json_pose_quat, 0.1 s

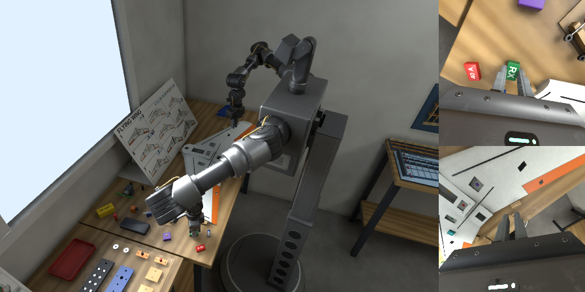R 402 -286 171, 0 0 -100, -37 -93 0, 12. L 293 370 21, 1 0 -100, 60 -80 0, 23. Base. Camera -103 1012 1116, 33 -71 -62, -89 -45 4
{"right": {"position": [0.402, -0.286, 0.171], "rotation": [0.000, 0.982, -0.187, 0.001], "gripper": 0.012}, "left": {"position": [0.293, 0.370, 0.021], "rotation": [0.001, 0.948, 0.317, 0.003], "gripper": 0.023}, "base": [0.000, 0.000, 0.000]}

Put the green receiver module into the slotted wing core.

{"right": {"position": [0.402, -0.286, 0.172]}, "left": {"position": [0.296, 0.363, 0.045], "rotation": [0.001, 0.950, 0.311, 0.002], "gripper": 0.000}}
